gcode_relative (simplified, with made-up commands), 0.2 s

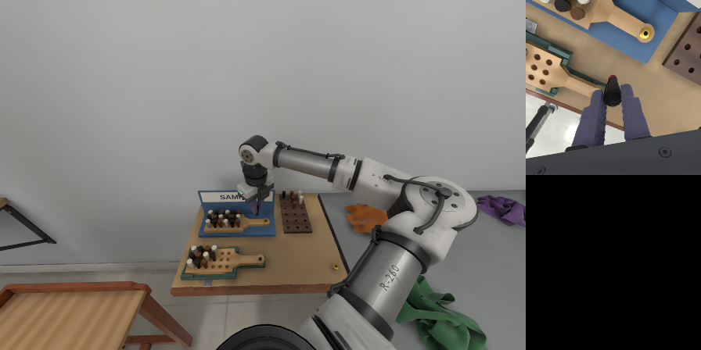R 667 40 198, 1 -1 -100, 69 -72 2, 17. Base. Camera 257 4 648, 80 3 -60, 4 -100 0

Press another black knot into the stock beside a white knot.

G91 G1 X-28.0 Y37.6 Z-0.3 A0.1 B0.2 C1.2 S0.0
